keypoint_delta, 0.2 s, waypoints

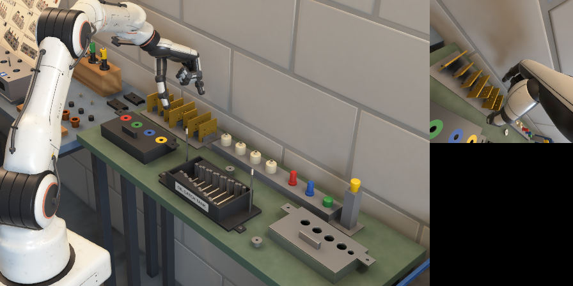R -72 933 1700, 26 92 -30, 73 2 69, 78, tips 22 -1 177, 22 134 178, 9 62 106, -14 57 94, -30 55 85. Base. Camera 1059, 1 54 84, 100 -2 0

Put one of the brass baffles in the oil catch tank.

R490516535508500501501497494t500500500m500500500r500500499l501500500 B500500500
